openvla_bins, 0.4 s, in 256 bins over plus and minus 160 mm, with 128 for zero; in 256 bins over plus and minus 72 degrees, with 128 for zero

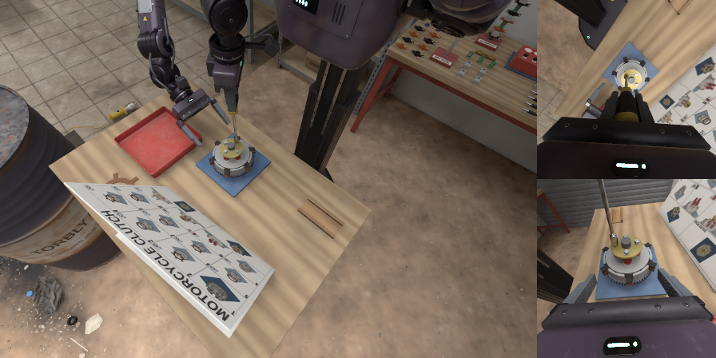R -175 -149 758, 61 75 24, -66 65 -38, 110. L -87 -191 592, -5 47 88, -9 88 -47, 29. Base. Camera 1539, 4 -47 -88

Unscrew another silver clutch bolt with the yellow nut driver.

128 128 128 128 128 128 255 127 126 129 132 86 50 1 128 128 128
